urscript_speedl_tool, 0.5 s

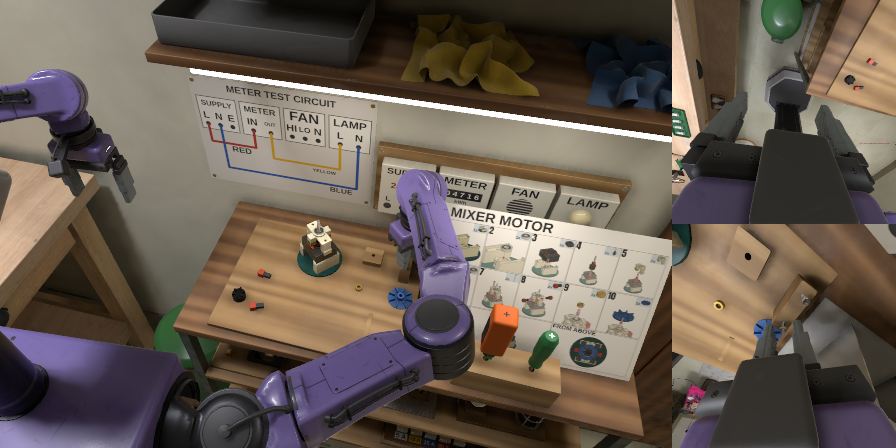R 164 857 665, 0 100 0, 87 0 50, 25. L -437 653 670, 0 100 0, 99 0 -16, 94. Base. Camera 947, 0 74 67, 100 0 0

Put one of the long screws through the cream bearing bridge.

speedl(in_tool([0.000, 0.000, 0.000, 0.00, 0.00, 0.00]), a=5) # right
rq_move(255) # right
speedl(in_tool([0.000, 0.000, 0.000, 0.00, 0.00, 0.00]), a=5) # left
rq_move(0) # left
set_base([0.000, 0.000, 0.000])
